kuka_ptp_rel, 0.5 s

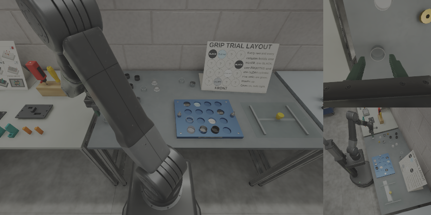R joints -50 38 97 0 45 51, 394 301 67, 0 -1 -100, 0 -100 1, 52. Torso joints 451. Base. Head 0 49. Camera -91 3 670, 66 0 -75, 0 -100 0

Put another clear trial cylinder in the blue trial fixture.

PTP_REL {A1 0.02, A2 0.09, A3 0.20, A4 0.00, A5 -0.28, A6 -0.02}
